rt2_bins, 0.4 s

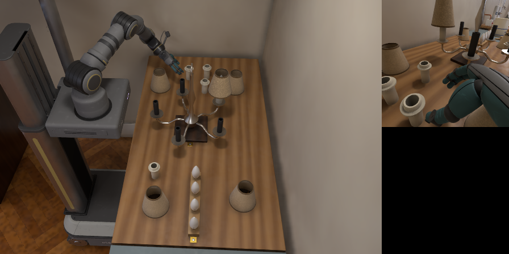R 383 389 97, 62 19 -76, 29 -96 0, 58, tips 13 4 105, 18 75 105, 4 75 105. Base. Camera 481 -927 1165, -2 65 -76, 100 4 1

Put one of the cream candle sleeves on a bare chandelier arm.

0 131 133 122 128 128 133 71 128 128 128 128 128 128 128 128 128 128 128 128
